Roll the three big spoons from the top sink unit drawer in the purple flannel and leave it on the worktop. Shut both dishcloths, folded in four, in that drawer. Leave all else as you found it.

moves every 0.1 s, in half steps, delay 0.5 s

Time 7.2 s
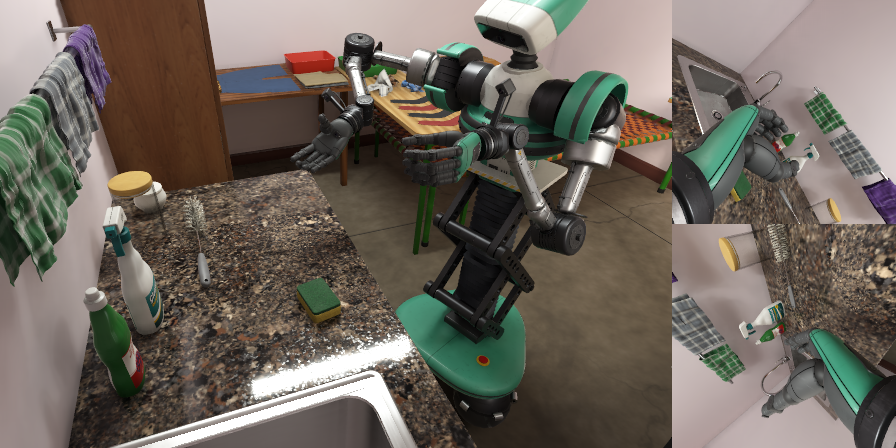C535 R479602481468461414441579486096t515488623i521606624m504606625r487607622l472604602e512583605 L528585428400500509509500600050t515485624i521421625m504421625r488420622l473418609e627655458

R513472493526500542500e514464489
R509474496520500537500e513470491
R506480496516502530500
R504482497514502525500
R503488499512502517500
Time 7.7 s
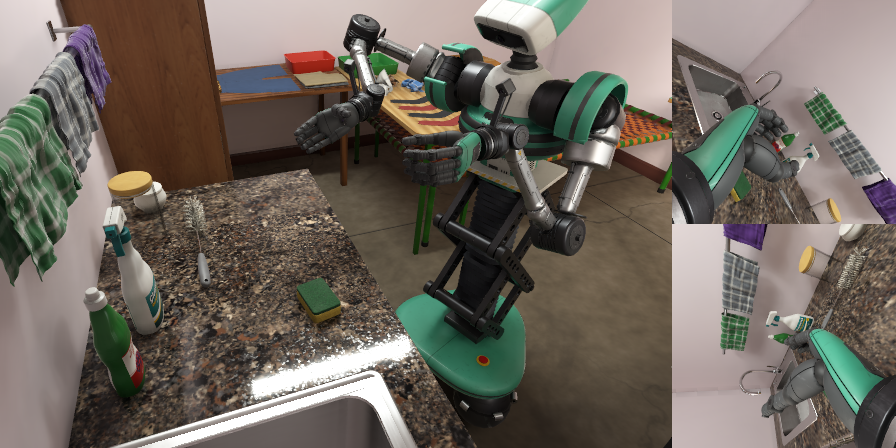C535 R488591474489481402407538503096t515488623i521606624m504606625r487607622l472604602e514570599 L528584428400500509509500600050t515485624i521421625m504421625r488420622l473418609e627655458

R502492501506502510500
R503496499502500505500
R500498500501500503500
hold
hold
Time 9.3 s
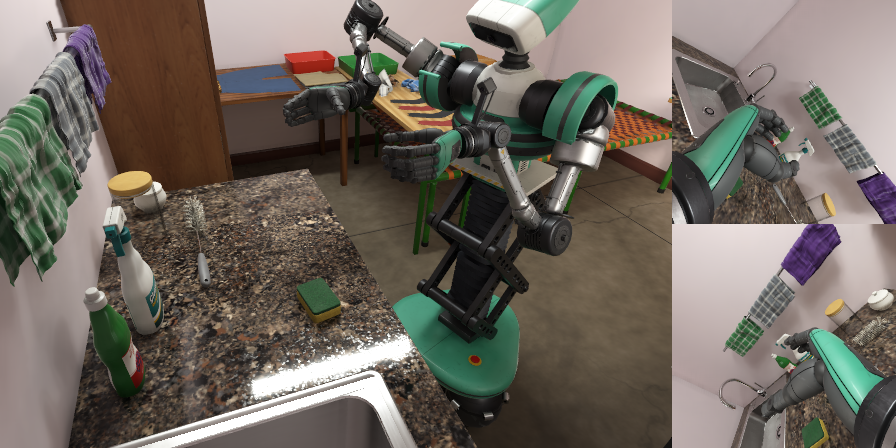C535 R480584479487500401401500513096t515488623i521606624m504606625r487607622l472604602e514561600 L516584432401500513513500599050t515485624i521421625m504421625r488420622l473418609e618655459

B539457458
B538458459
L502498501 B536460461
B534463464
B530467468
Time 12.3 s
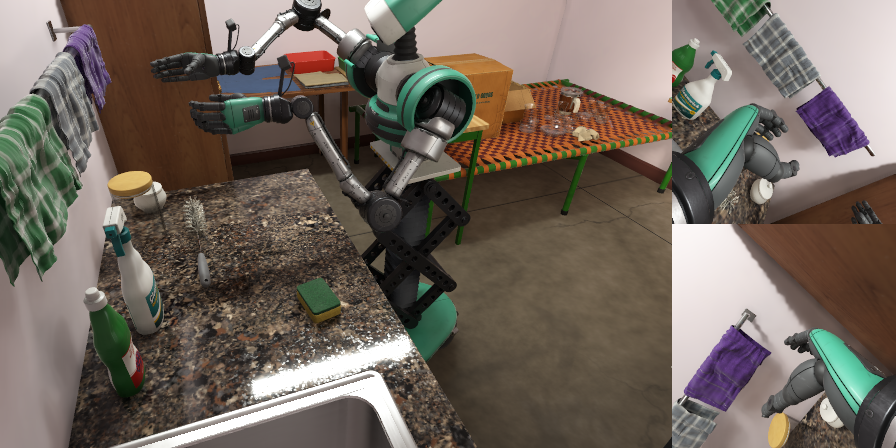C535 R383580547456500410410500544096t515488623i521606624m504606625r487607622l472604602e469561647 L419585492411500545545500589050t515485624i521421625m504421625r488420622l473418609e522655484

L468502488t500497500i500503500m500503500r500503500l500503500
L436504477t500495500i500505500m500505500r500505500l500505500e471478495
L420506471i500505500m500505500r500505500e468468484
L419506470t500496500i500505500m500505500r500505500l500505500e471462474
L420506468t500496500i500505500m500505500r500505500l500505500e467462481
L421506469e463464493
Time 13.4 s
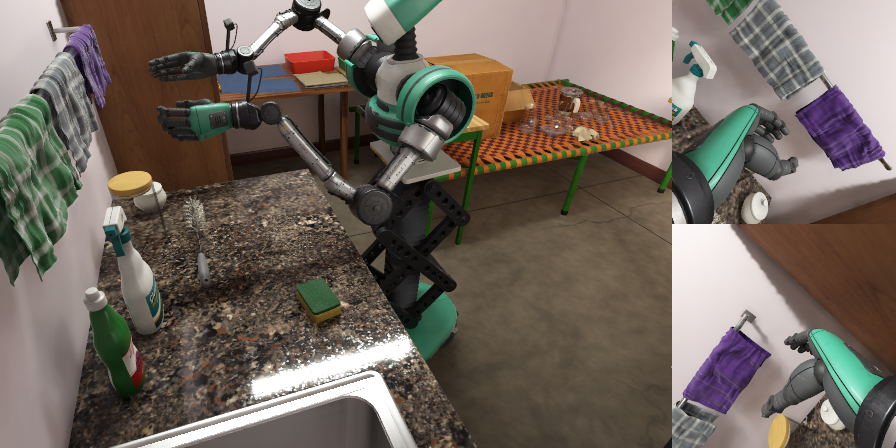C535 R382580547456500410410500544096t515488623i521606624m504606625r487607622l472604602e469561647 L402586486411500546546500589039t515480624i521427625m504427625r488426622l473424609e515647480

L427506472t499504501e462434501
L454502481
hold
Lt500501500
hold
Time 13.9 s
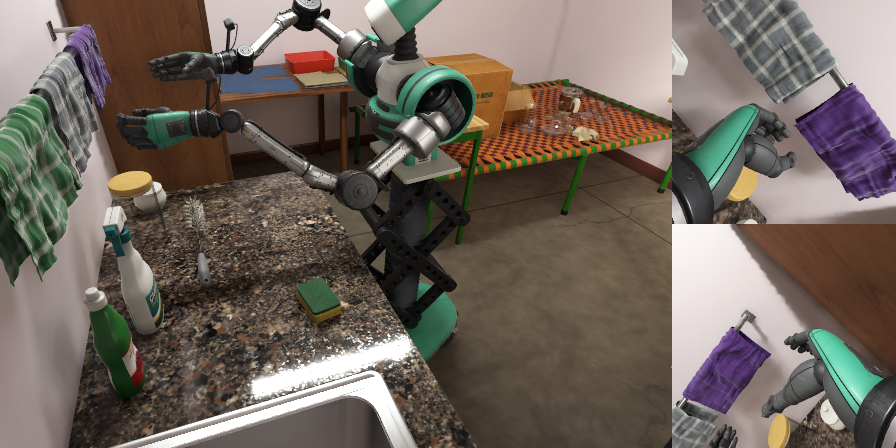C535 R382580547456500410410500544096t515488623i521606624m504606625r487607622l472604602e469561647 L379587478411500545545501589026t516472623i521433625m504431625r488429622l473427609e505634478

hold
hold
hold
hold
hold
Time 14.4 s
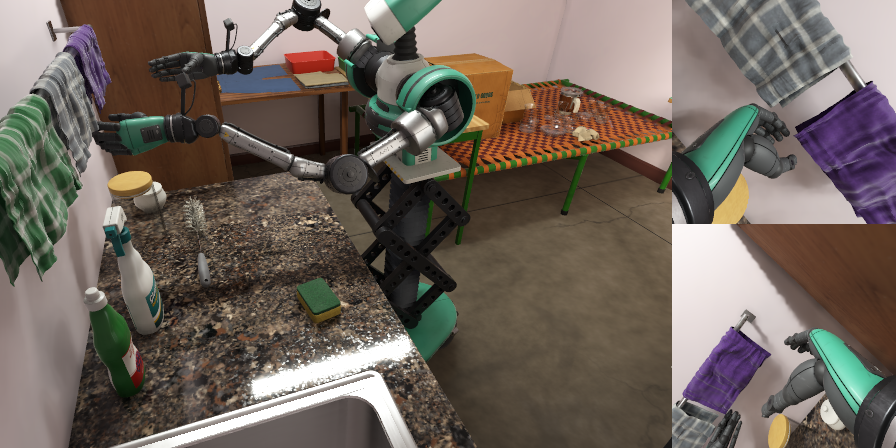C535 R382580547456500410410500544096t515488623i521606624m504606625r487607622l472604602e469561647 L369588474411500545545500589031t515476624i521430625m504430626r488429622l473427609e500625479

hold
R499496502486500493500t500504501i500496501m500496500r500496500l500497502
R498494504471500486500t500510501i500490501m500490500r500490500l500493504
R497494505466500483500t500511501i500488501m500488500r500488500l500491504
R497492505464500482500t500512500i500488500m500488500r500488500l501491504
R497494505464500482500t500512500i500489500m500488500r500488500l501492503
R499494506466500483500t500512500i500489500m500488500r500488500l500491502
R499494506466500483500t500513500i500488500m500488500r500488500l500487502
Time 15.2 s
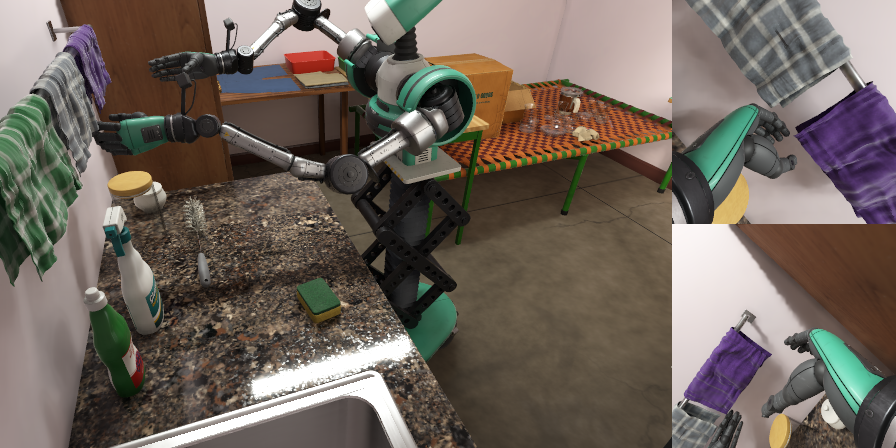C535 R382579547456497410410503544096t515489623i521605625m504606625r487606622l472604602e469562647 L369588474411500545545500589032t515476624i521430625m504430626r488429622l473427609e500625479

R496494507464500482500t500512500i500489500m500488500r500488500l500486501
R496494507464500482500t500511500i500488500m500488500r500488500l500487500
R496496507466500483500t500509500i500495500m500495500r500495500l500496500
R496496507466500483500t500502500i500495500m500495500r500495500l500496500
R496496509466500483500t500502500m500497500
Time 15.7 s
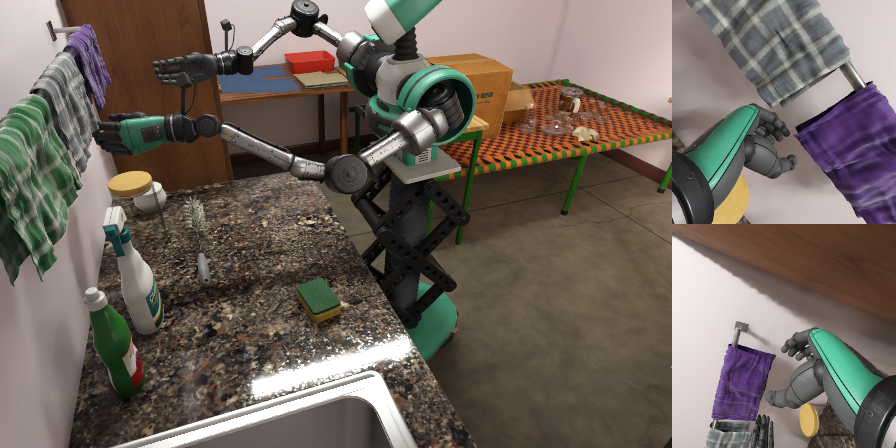C535 R381577549453476415413531539064t515507624i521586626m504587625r488587622l473590608e467567649 L369588474411500545545500589032t515476624i521430625m504430626r488429622l473427609e500625479

R498498508466500483500t500502500i500496500m500498500
R498500508466498483500t501512498i500492499m500496499
R496498507464498482500t500502500i500499500m500499500
R496500509464500482500t500499500i500502500
R496500507466500483500
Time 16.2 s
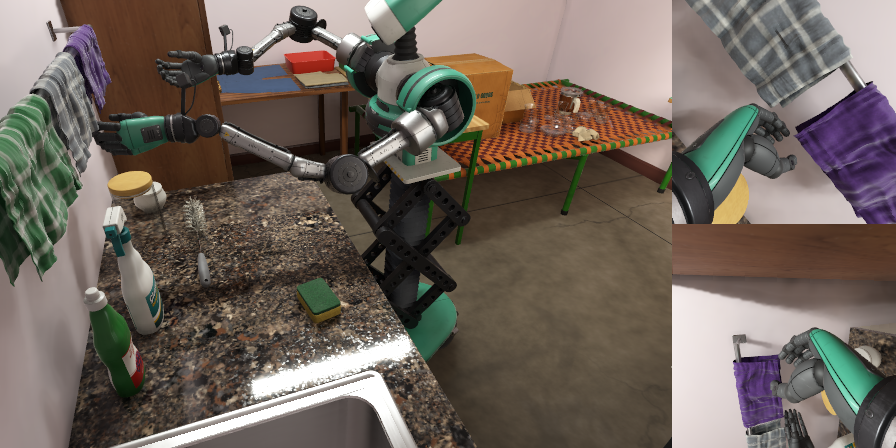C535 R380575551448458425420555525036t515522624i521573626m504573625r488573622l472575609e465572651 L369588474411500545545500589032t515476624i521430625m504430626r488429622l473427609e500625479

R496502507466500483500m500501500
R496502507466500483500
R498502508467500481500
R498502508464500482500
R496504507464500482500
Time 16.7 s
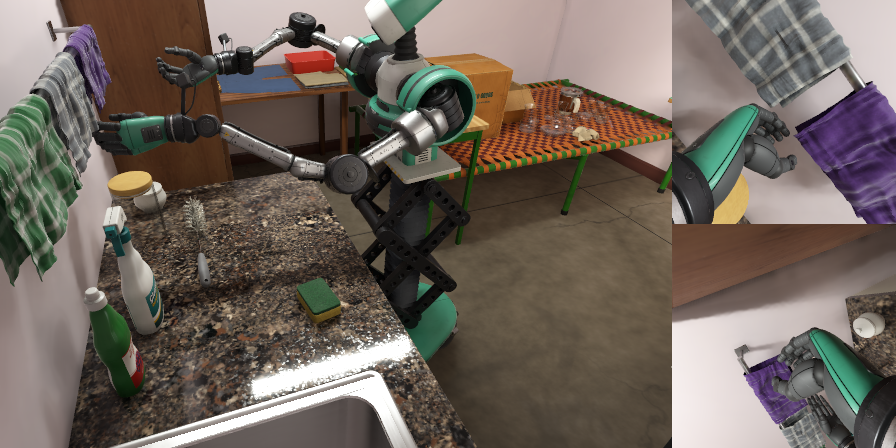C535 R379574554441446441430572504028t515526624i521568625m504570625r488571622l472573609e464577652 L369588474411500545545500589032t515476624i521430625m504430626r488429622l473427609e500625479

R496504507466500483500
R496504507466500483500e499508502
R496506507466500483500
R497506505466500483500
R499506506466500483500
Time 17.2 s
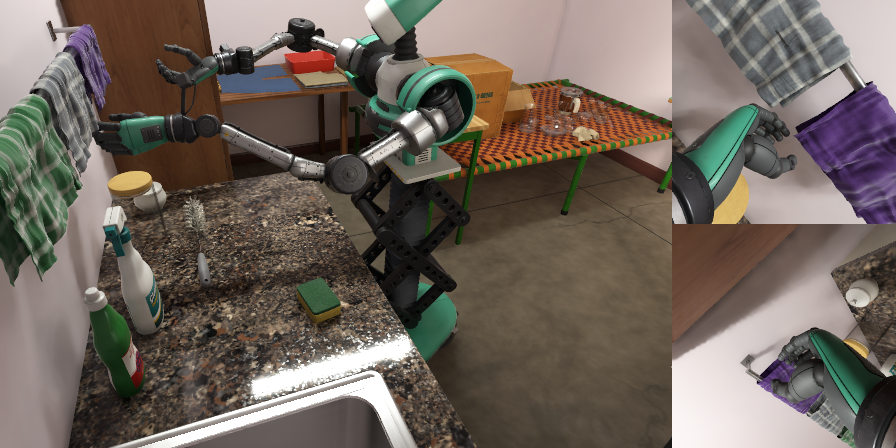C535 R377575557431440459443579480032t515523624i521570625m504570625r488571622l472573609e463582653 L369588474411500545545500589032t515476624i521430625m504430626r488429622l473427609e500625479

R500506504464500482500
R498508504465500480500
R498508504466500483500
R498506504466500483500
R499508502466498483500
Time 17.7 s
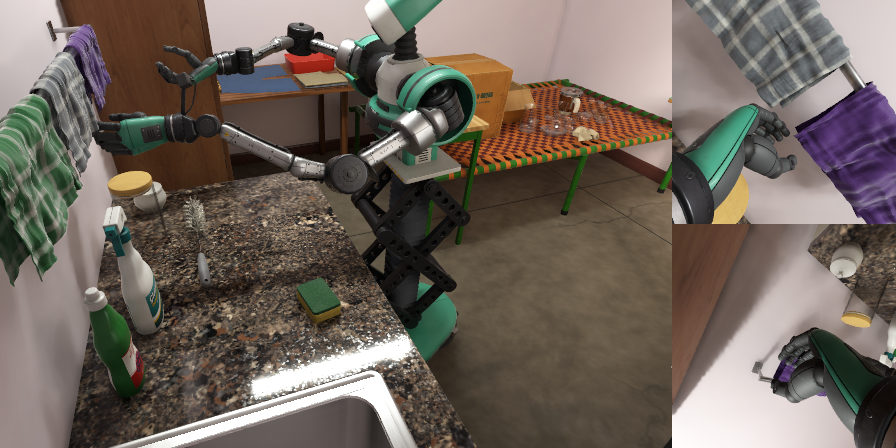C535 R376576559423441476454578457032t515523624i521570625m504570625r488571622l472573609e463585653 L369588474411500545545500589032t515476624i521430625m504430626r488429622l473427609e500625479

R499508502466498483500
R501508503466500483500
R501508503464500482500e497506496
R500508500464500482500
R500510500467500481500
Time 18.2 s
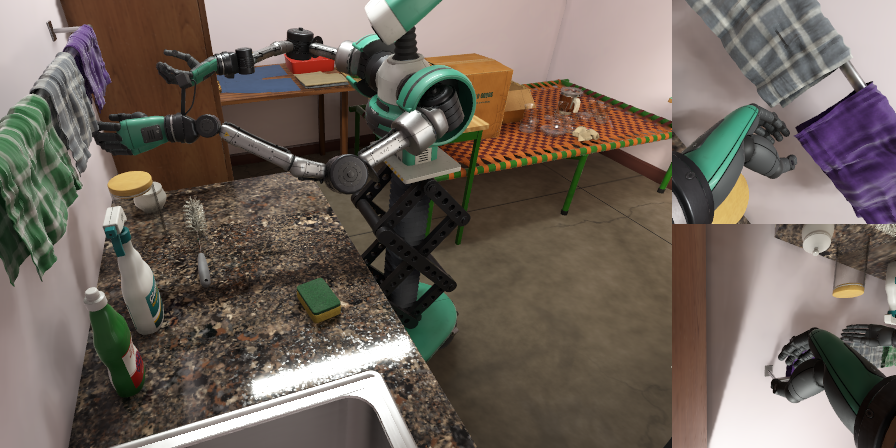C535 R375579561413451496467565431032t515523624i521570625m504570625r488571622l472573609e462589653 L369588474411500545545500589032t515476624i521430625m504430626r488429622l473427609e500625479

R501506498466500483500
R503508499466500483500
R503508499466500483500
R501508498466500483500
R502510496466500483500
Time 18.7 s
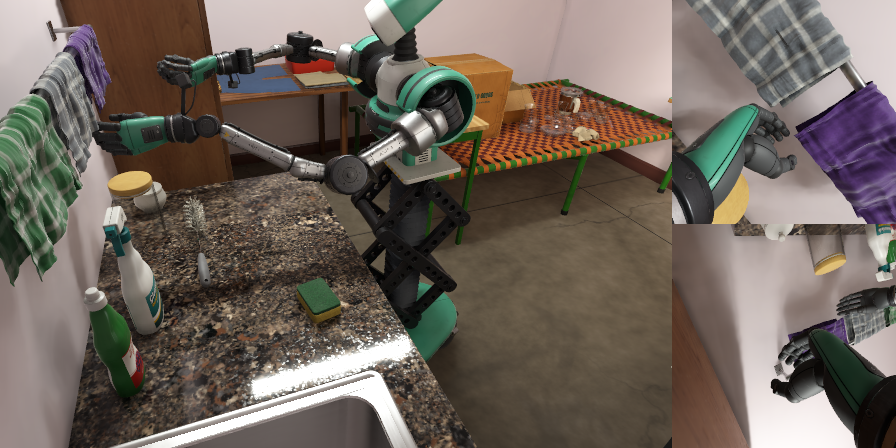C535 R375582562406467509476544413032t515523624i521570625m504570625r488571622l472573609e462592653 L369589474410500545545500590032t515476624i521430625m504430626r488429622l473427609e499626479

R503508495466500483500
R504508496464500482500
R504506496464500482500
R503506495468500484500
R502504496480500490500
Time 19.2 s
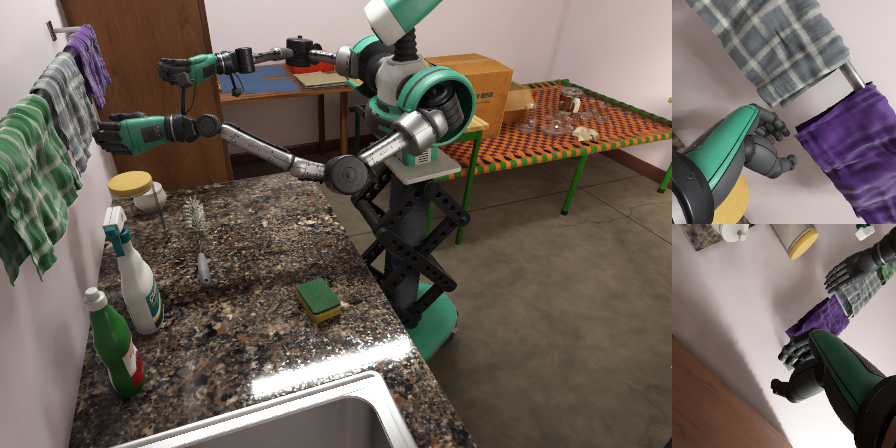C535 R375585562402486516481518404032t515523624i521570625m504570625r488571622l472573609e461596653 L369588474411500545545500589032t515476624i521430625m504430626r488429622l473427609e499625479

hold
hold
hold
hold
hold
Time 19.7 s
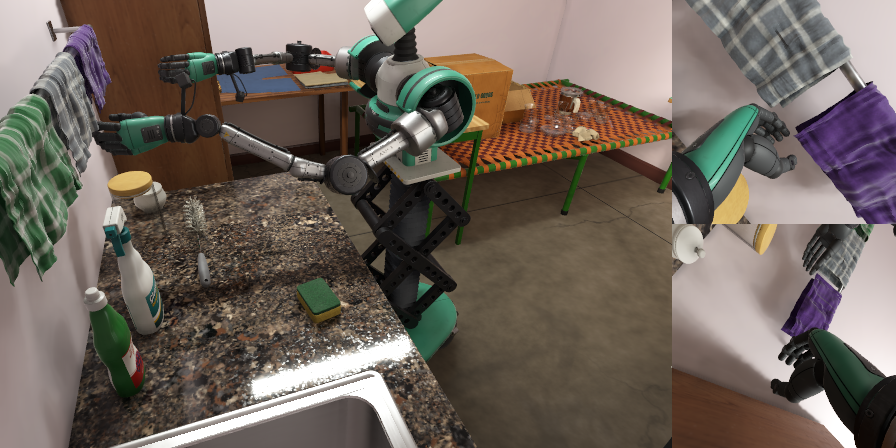C535 R375588561402507518482490402032t515523624i521570625m504570625r488571622l472573609e461600652 L369588474411500545545500589032t515476624i521430625m504430626r488429622l473427609e499625479

hold
R502498501
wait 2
R500498500
hold
R501498498e499528493
Re498552486
Re500566482
R501500498e499566475
R501498498500500500500e501564471
Re504566466
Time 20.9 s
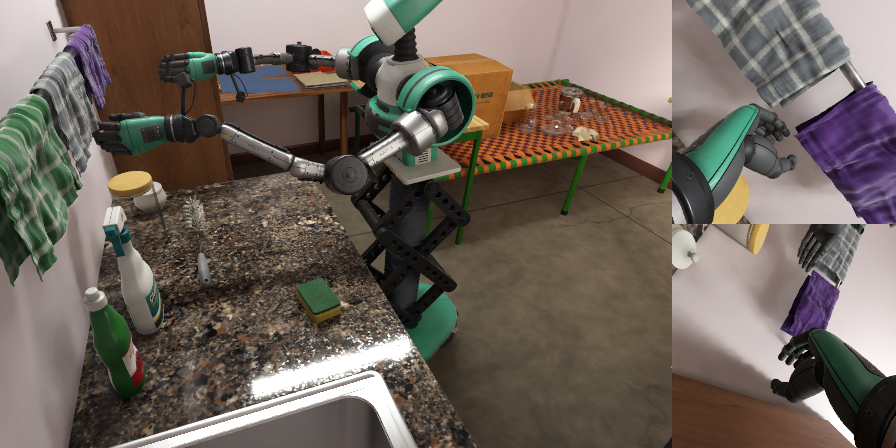C535 R375588561402509517482487403032t515523624i521570625m504570625r488571622l472573609e461600652 L369588474411500545545500589032t515476624i521430625m504430626r488429622l473427609e499625479

R501498498e506568461
R501498498499500502500e508568453
R501496498e512566445
Re515566438
Re517562430
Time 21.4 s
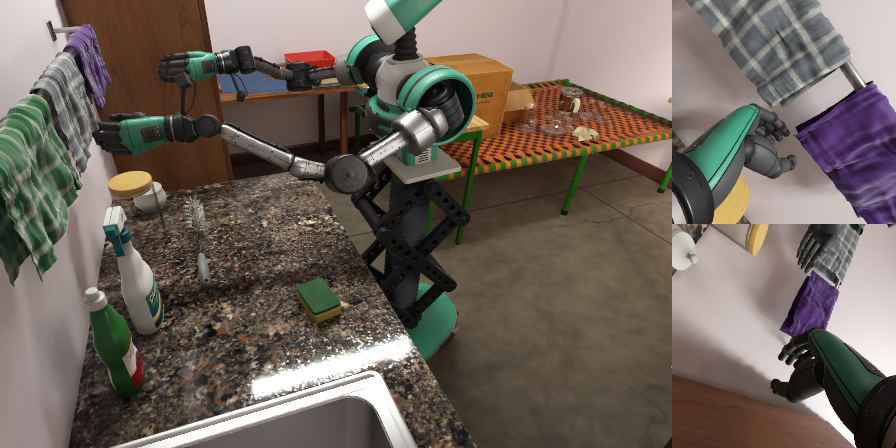C535 R375588561402510517482488402032t515523624i521570625m504570625r488571622l472573609e461615646 L369588474411500545545500589032t515476624i521430625m504430626r488429622l473427609e500625479

R503498499e520558425
Re523550418
R501494498e528542413
R500496500e525532423
Re515518456
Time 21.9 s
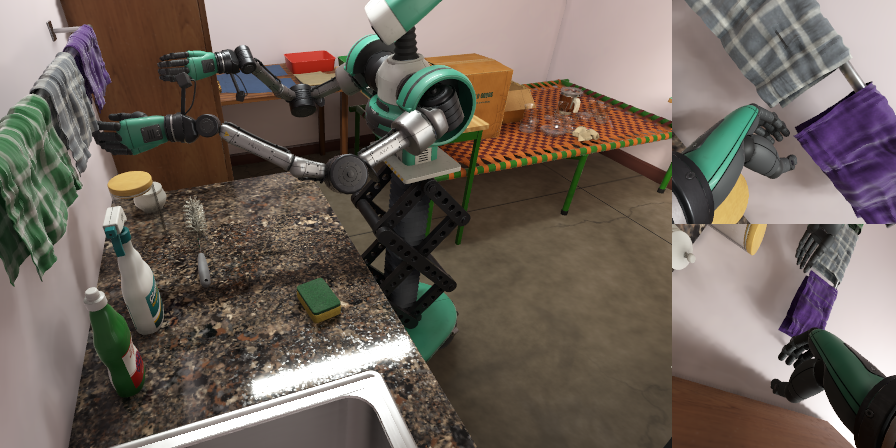C535 R375588561402510517482487402032t515523624i521570625m504570625r488571622l472573609e463633633 L369588474410500545545500590032t515476624i521430625m504430626r488429622l473427609e500625479

L500500500
hold
hold
R503500499498500499500
R504502497486500493500e498498508
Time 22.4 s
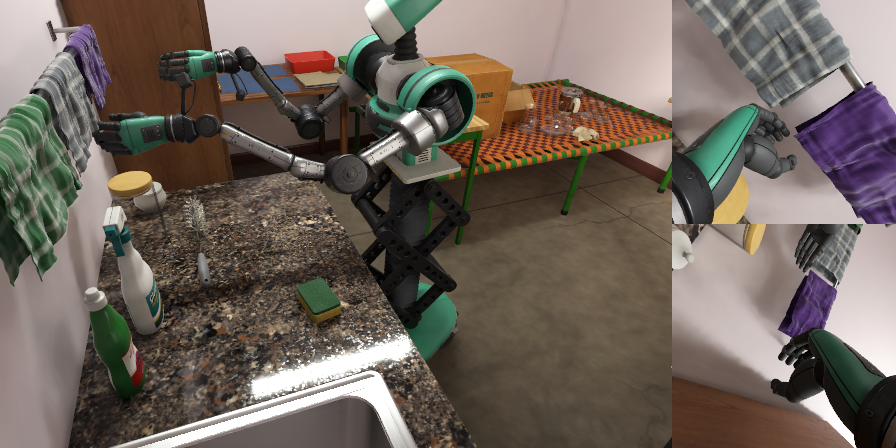C535 R375588561402510517482487402032t515523624i521570625m504570625r488571622l472573609e469645613 L369588474410500545545500590032t515476624i521430625m504430626r488429622l473427609e500625479

R503506495473500487500e496496516
R504506493466500483500e496496512
R504506493466500483500e498498508
R502506492466500483500e499500502
R502504492466500483500e499498502
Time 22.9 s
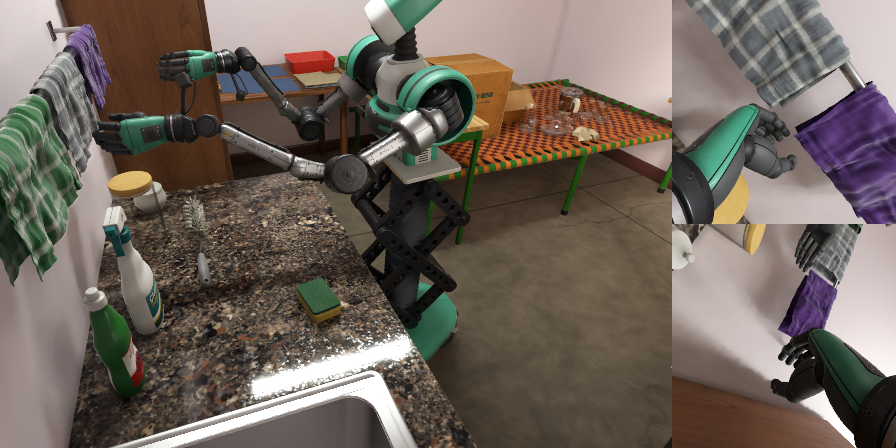C535 R375588561402511517482486403032t515523624i521570625m504570625r488571622l472573609e470645611 L369588474411500545545500589032t515476624i521430625m504430626r488429622l473427609e499625479

R503504490464498482500e500500500
R503504490466498483500e502502492
R503506490467500481500e501502494
R503504490467500481500e500500496
R501502489466500483500e499498502
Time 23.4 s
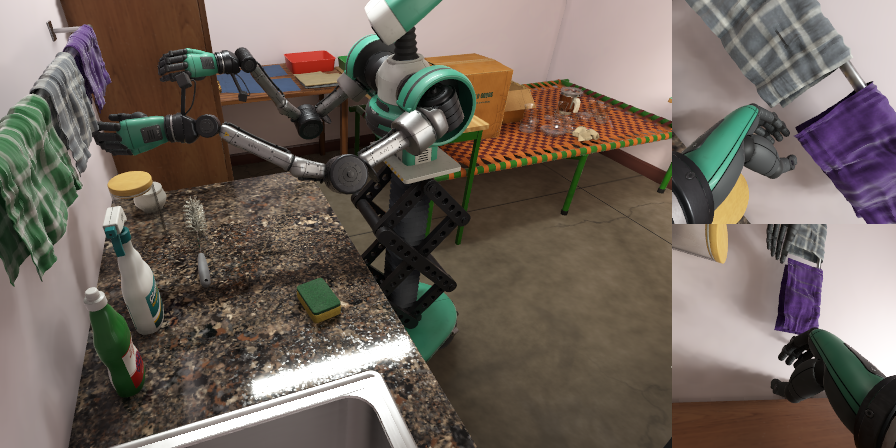C535 R376591559405530511477461411032t515523624i521570625m504570625r488571622l472573609e469645613 L369588474410500545545500590032t515476624i521430625m504430626r488429622l473427609e500625479

R501502489464500482500e498498499
R501500489466500483500e496498503
R502502487466500483500e499498497
R499500488466500483500e499496502
R499500488467498481500e499498497
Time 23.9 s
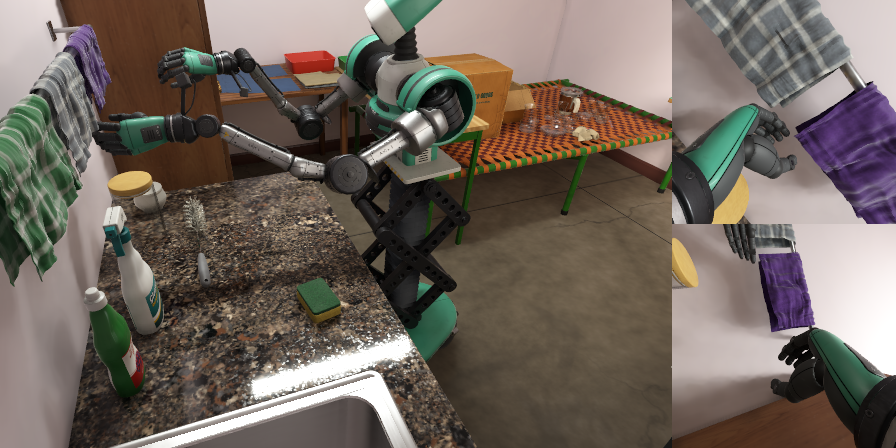C535 R377593556411546499469439427032t515523624i521570625m504570625r488571622l472573609e469645612 L369588474411500545545500589032t515476624i521430625m504430626r488429622l473427609e500625479

R499500488467498481500e497498501
R499500488464500482500e499500497
R499498488466500483500e497498501
R497498487466500483500e499498497
R497496487466500483500e497496501
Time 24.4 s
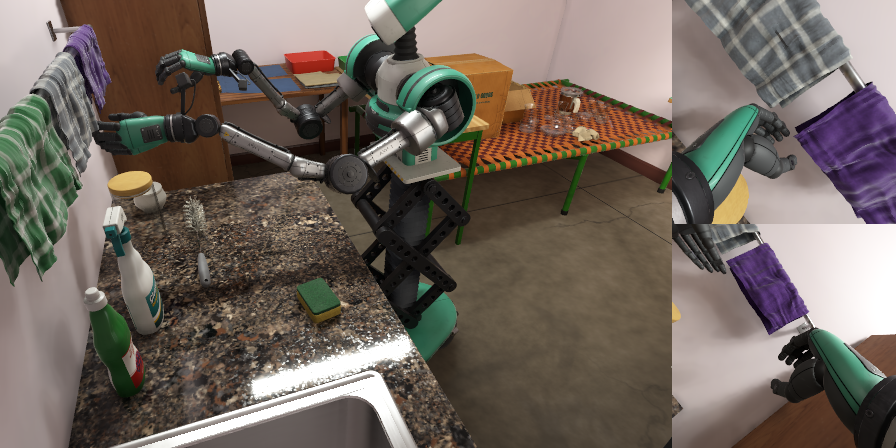C535 R377594552419557482458425449032t515523624i521570625m504570625r488571622l472573609e469644612 L369588474410500545545500590032t515476624i521430625m504430626r488429622l473427609e500625479

R497498487466500483500e499498497
R496500489467500481500e497498501
R496498489464500482500e499498497
R495496488466500483500e498496499
R495496488466498483500e498498495
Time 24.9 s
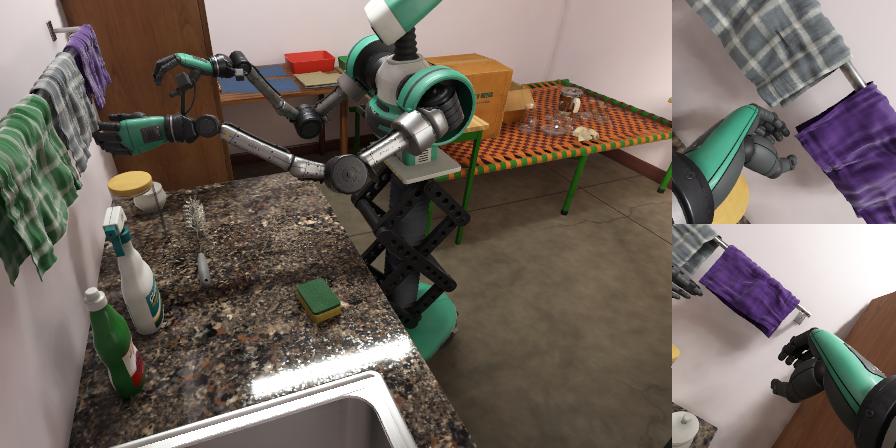C535 R377594548429560463446420474032t515523624i521570625m504570625r488571622l472573609e468644612 L369588474411500545545500589032t515476624i521430625m504430626r488429622l473427609e499625479

R494496490466498483500e496496498
R494494490466500483500e497496496
R492494489467500481500e496494498
R492496489467500481500e494492504
R491496491466500483500e494494504
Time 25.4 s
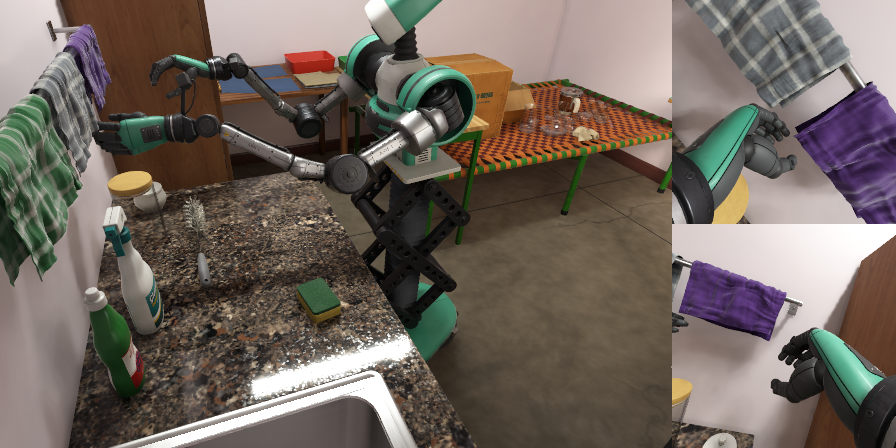C535 R376593544438556445433425499032t515523624i521570625m504570625r488571622l472573609e468643612 L369588474410500545545500590032t515476624i521430625m504430626r488429622l473427609e500625479

R490496493466500483500e497496501
R490496493464500482500e497496496
R488494492466500483500e497494496
R488496492466500483500e496496494
R488494492466500483500e496496494
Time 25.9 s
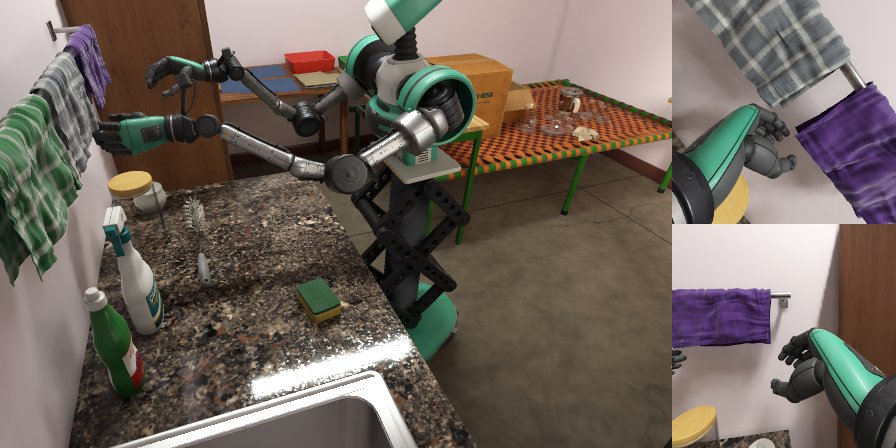C535 R374592541447545429423440520032t515523624i521570625m504570625r488571622l472573609e467642611 L369588474410500545545500590032t515476624i521430625m504430626r488429622l473427609e500625479

R487498494467500481500e494494499
R486496493466498483500e494490504
R485498495466498483500e496492498
R487496495464500482500e496492494
R485498495465500480500e496494491
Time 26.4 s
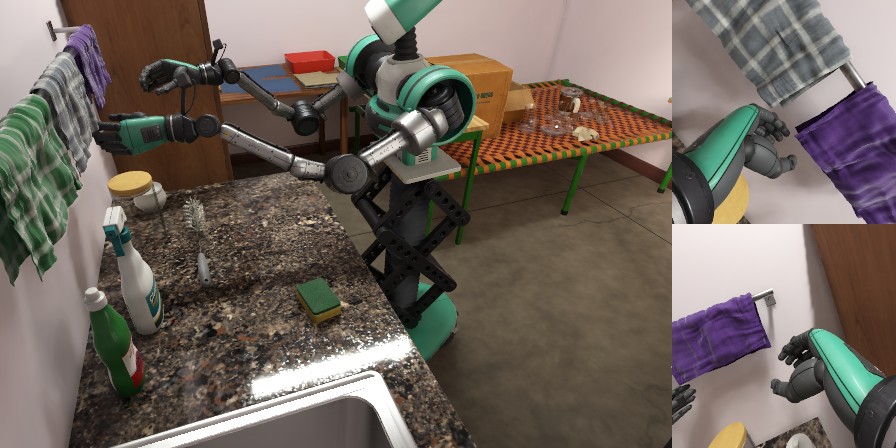C535 R371590538452530418415459535032t515523624i521570625m504570625r488571622l472573609e466640611 L369588474410500545545500590032t515476624i521430625m504430626r488429622l473427609e500625479

R480496490468500484500e492488494
R465498480480500490500e479470496
R450496470e472450488
R446498466e471442483
R450496466e476442477
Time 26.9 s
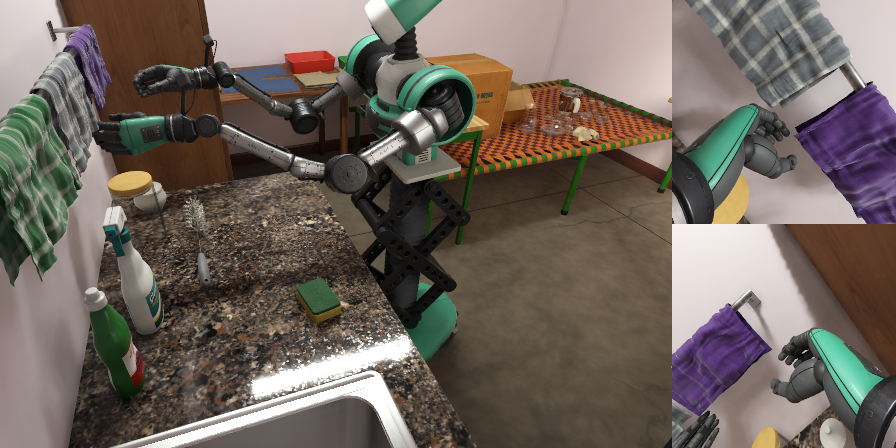C535 R367589536455508411411489544032t515523624i521570625m504570625r488571622l472573609e465639610 L369588474410500545545500590032t515476624i521430625m504430626r488429622l473427609e500625479

R458498472
R468496479
R483500489
hold
R500498500
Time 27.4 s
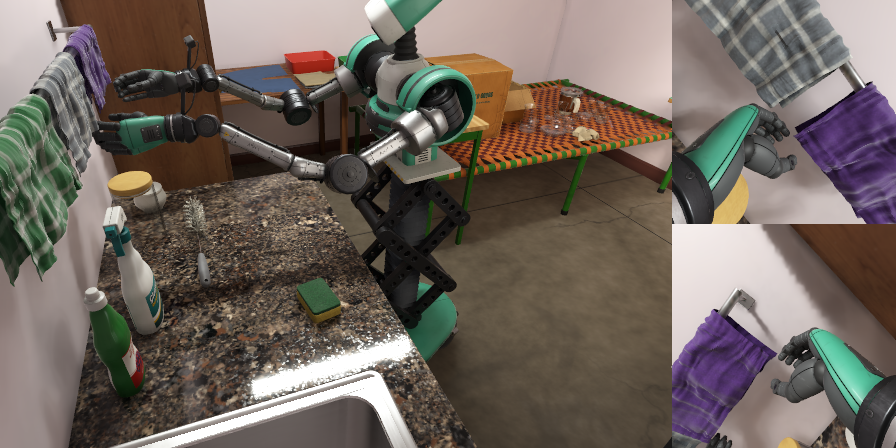C535 R356588529456499410410500544032t515523624i521570625m504570625r488571622l472573609e459629607 L369588474410500545545500590032t515476624i521430625m504430626r488429622l473427609e500625479

hold
hold
hold
R505490494t500497500i500503500m500503500r500503500l500503500 L493494510t500503500i500498500m500497500r500498500l500498500
R509480487t500496500i500504500m500504500r500504500l500504500 L487490521t500504500i500496500m500496500r500496500l500496500
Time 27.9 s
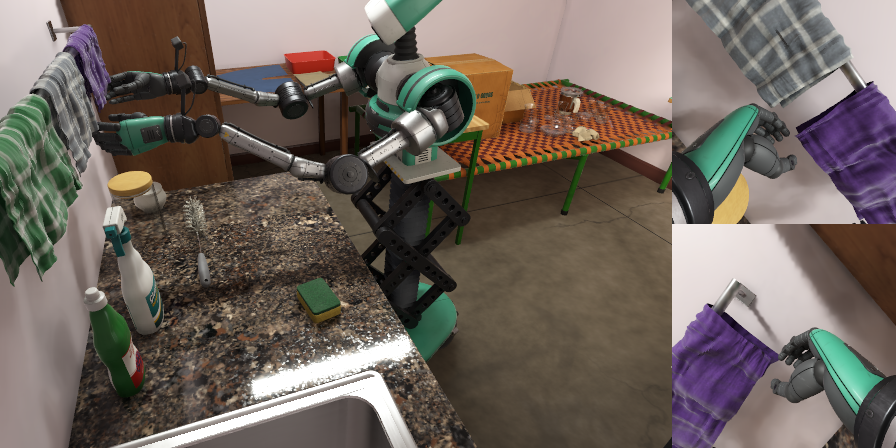C535 R350588526456500410410499544032t515523624i521570625m504570625r488571622l472573609e457622602 L369588474411500545545500589032t515476624i521430625m504430626r488429622l473427609e500625479

R511472483 L487482521
R510472485 L493478514
R508472488 L496472509
R505470489 L496470507
R504468488 L499466506
R504472491 L500470504
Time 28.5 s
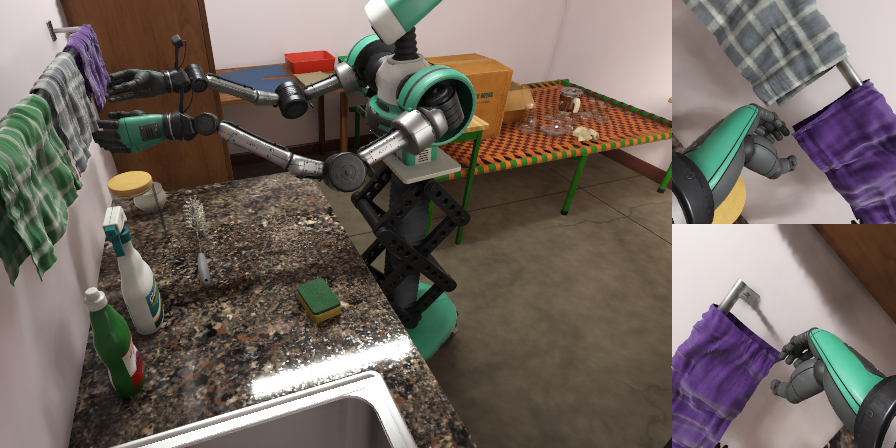C535 R351586524456500410410499544036t515521624i521572625m504573625r488573622l472575610e457621601 L367587476411500545545500589036t515478624i521428625m504428626r488427622l473425609e498624480

R503482495 L501482503
L500492500
hold
hold
R502498501
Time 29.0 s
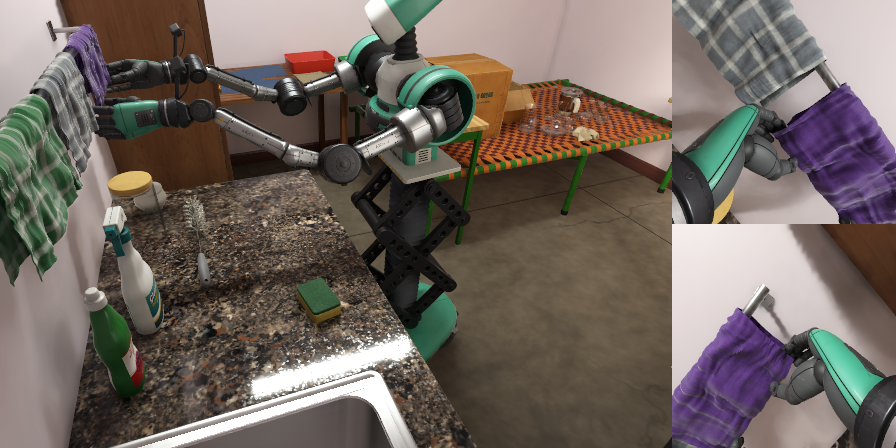C535 R353579521456500410410500544039t515520624i521574625m504574625r488575622l472577609e457617598 L366581479411500545545500589039t515480624i521426625m504426626r488425622l473423609e496620482

Rt500503500i500497500m500497500r500497500l500498500 Lt500496500i500503500m500503500r500503500l500503500
Rt500506500i500495500m500495500r500495500l500496500 Lt500494500i500505500m500506500r500505500l500505500
Ri500495500r500495500 Li500505500r500505500
Rt500504500i500495500m500495500r500495500l500496500 Lt500495500i500505500m500506500r500505500l500505500
Rt500504500i500495500m500495500r500495500l500495500 Lt500496500i500505500m500506500r500505500l500505500
Ri500495500m500495500r500495500 Lt500496500i500505500m500506500r500505500l500505500
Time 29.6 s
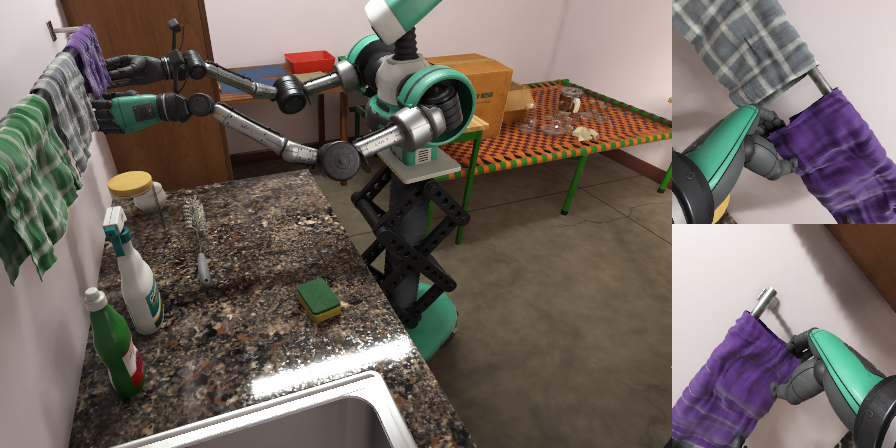C535 R353576520456500410410500544039t515520624i521574625m504574625r488575622l472577609e456615597 L366578479411500545545500589039t515480624i521426625m504426626r488425622l473423609e495618482

Rt500504500i500494500m500495500r500495500l500495500 Lt500496500i500505500m500506500r500505500l500505500
Rt500504500i500494500m500495500r500495500l500495500 Lt500496500i500505500m500506500r500505500l500505500
Rt500504500i500494500m500495500r500495500l500494500 Lt500496500i500505500m500506500r500505500l500505500
Rt500504500i500494500m500495500r500495500l500494500 Lt500496500i500506500m500506500r500505500l500505500
Rt500504500i500494500m500495500r500495500l500494500 Lt500496500i500506500m500506500r500505500l500505500
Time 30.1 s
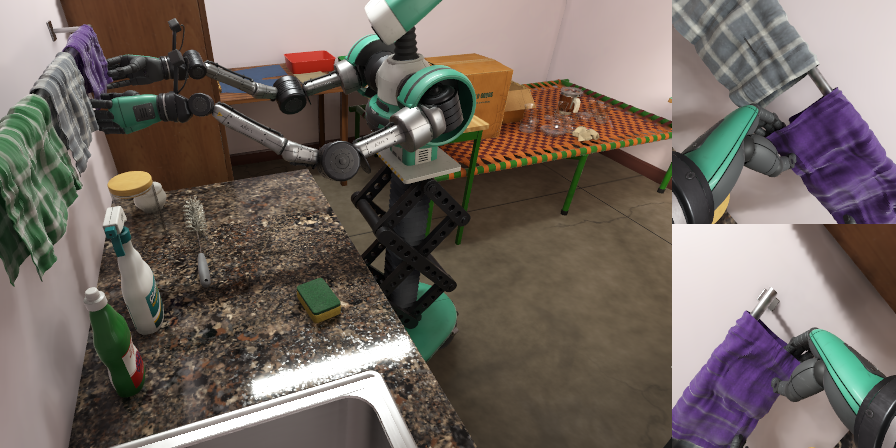C535 R353576520456500410410500544028t515525624i521568626m504568625r488569622l472572609e456615597 L366578479411500545545500589026t515474624i521432625m504433626r488431622l473429609e495618482

Rt500504500i500494500m500495500r500494500l501494500 Lt500496500i500506500m500506500r500505500l500505500
Rt500504500i500494500m500495500r500494500l501494500 Lt500495500i500506500m500506499r500505500l500505500
Rt500504500i500494499m500495500r500494500l500494500 Lt500495500i500506500m500506499r500505500l500505500
Rt499504500i500493499m500495500r500494500l500494500 Lt500495500i500506499m500505499r500505500l500505500
Rt499505500m500495500r500494500l500494500 Lt500495500i500506498r500506500l500505500
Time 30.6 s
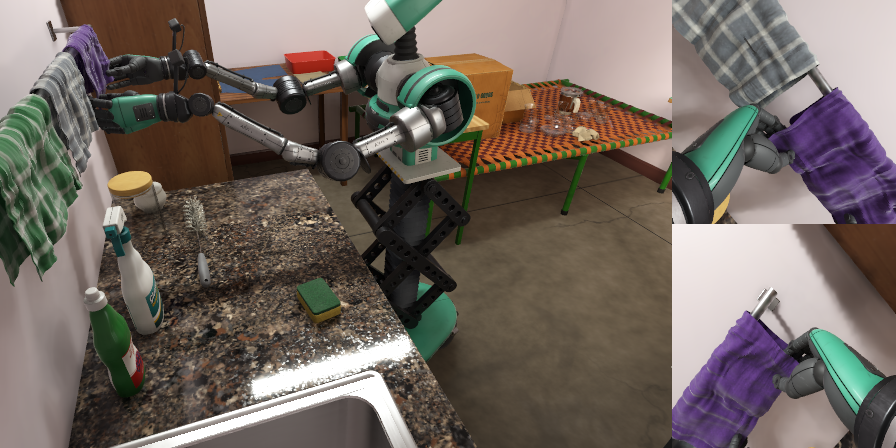C535 R353576520456500410410500544013t515531624i521559626m504560625r488560622l472563610e456615597 L366578479411500545545500589011t515467624i521440626m504443626r488440622l472438609e495618482

Rt500505500m500495500l500495500 Lt500493500r500506500l500505500
Rt500507500m500495500 Lt500492499l500504500
Lt502483494i499508497m500505498
Rt502518493i499490496m500496497 Lt504469485i498517493m501509495
Rt504533485i498483492m501491495 Lt506459476i497523489m501513493
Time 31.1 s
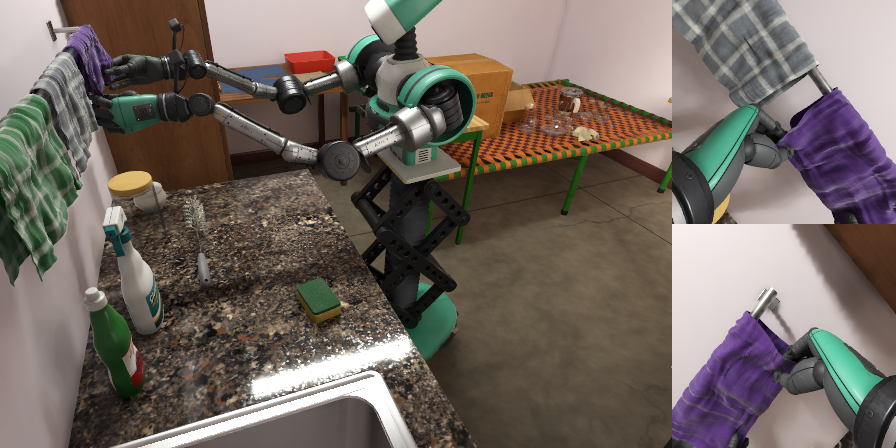C535 R353576520456500410410500544000t515537624i521551626m504553626r487552622l472554610e456615597 L366578479411500545545500589000t515462625i521448626m504451625r488447622l472445609e495618482

Rt506543476i496477488m501488493
hold
Rt507541477i497477488m501488493 Lm500512493
Lt506462478
hold
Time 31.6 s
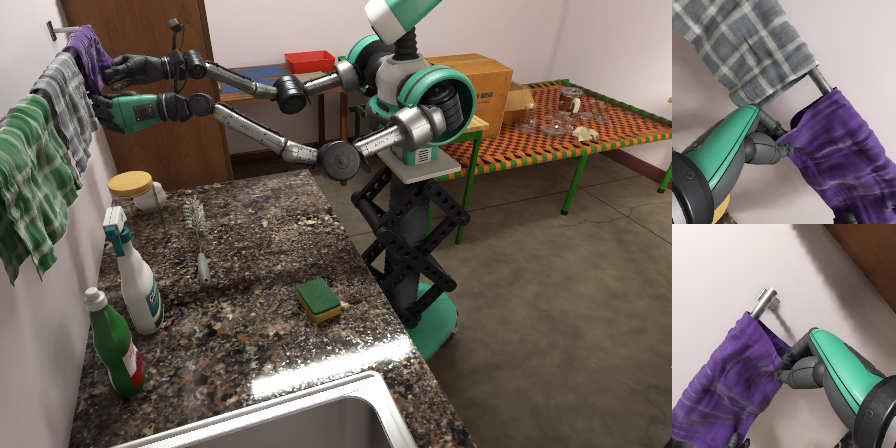C535 R353576520456500410410500544000t514538626i522549625m504548626r488547622l472549610e456615597 L366578479411500545545500589000t515459625i521449626m504452626r488453622l472451609e495618482

Li497523488
hold
hold
hold
R513492505503502495500 L515490505501500494500i497522489
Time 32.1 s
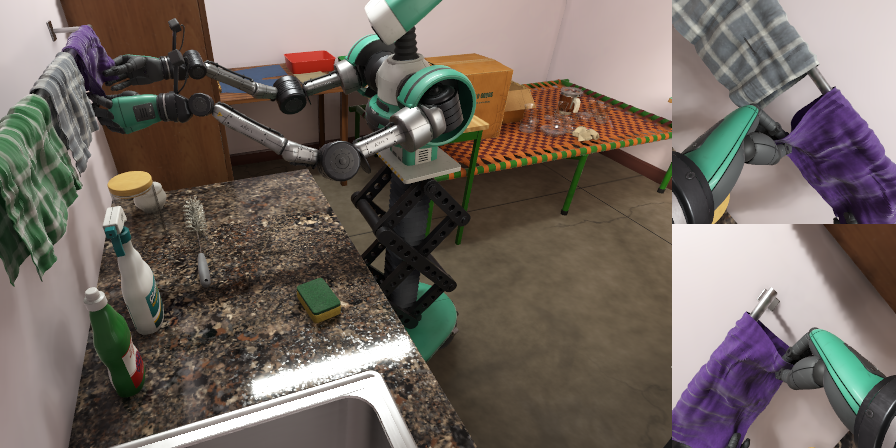C535 R353576520456500410410500544000t514541625i522549625m504548626r488547622l472549610e456615597 L366578479411500545545500589000t513456624i522449626m504451627r488453622l472451609e495618482

R527486509504502488500e495500518 L530482511504500488500e511498474
R536482514505500485500e492494529 L538476513505500485500e514490464
R536482514505500485500e490488533 L538478513505500485500e510490471
R534482513505500485500e489482530 L537478512505500485500
R532482512505500485500e493482523 L534478513505500485500
